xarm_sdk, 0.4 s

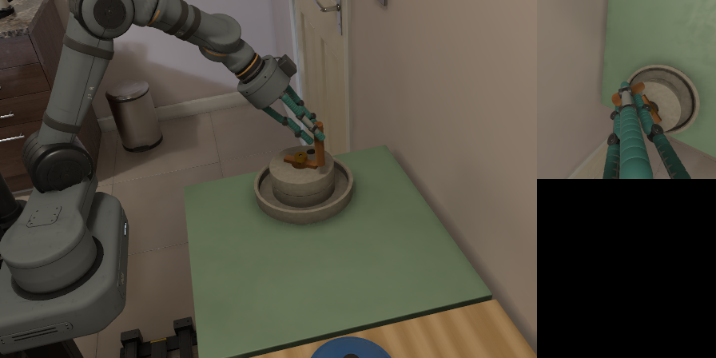R 583 261 992, 57 -12 -81, -56 -78 -28, 25. Camera 363 -666 1593, 9 80 -60, 97 -19 -11
arm.set_servo_cartesian([582.6, 260.8, 991.6, -160.8, -30.7, -45.6])
arm.set_gripper_position(166)

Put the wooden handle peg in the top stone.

arm.set_servo_cartesian([585.5, 356.7, 985.2, -160.4, -31.0, -41.4])
arm.set_gripper_position(2)
